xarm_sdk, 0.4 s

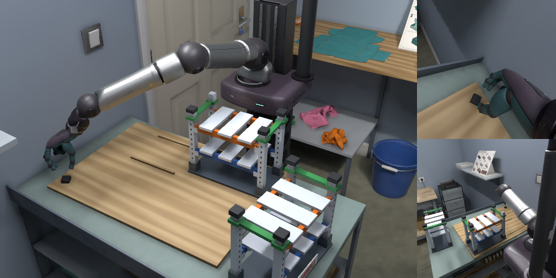R 749 -316 74, 8 4 -100, 55 -84 1, 39, tips 15 19 125, 24 74 125, 7 74 126, -10 40 66, -21 39 60. Base. Camera 1461 785 969, -68 -49 -55, -57 82 -2
arm.set_servo_cartesian([748.7, -315.8, 74.4, 179.6, -5.1, 33.3])
arm.set_gripper_position(350)
arm.move_thumb(14.7, 19.4, 124.6)
arm.move_index(24.1, 73.9, 125.4)
arm.move_middle(6.8, 73.9, 125.8)
arm.move_ring(-9.8, 40.4, 66.2)
arm.move_little(-21.0, 38.7, 59.9)
base.move(0.0, 0.0, 0.0)

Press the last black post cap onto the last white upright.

arm.set_servo_cartesian([750.3, -314.2, 71.9, 180.1, -4.1, 34.0])
arm.move_thumb(14.7, 19.1, 124.6)
arm.move_index(24.0, 74.0, 125.5)
arm.move_ring(-9.8, 40.5, 65.7)
arm.move_little(-20.7, 38.7, 59.9)
base.move(-0.1, 0.1, 0.0)
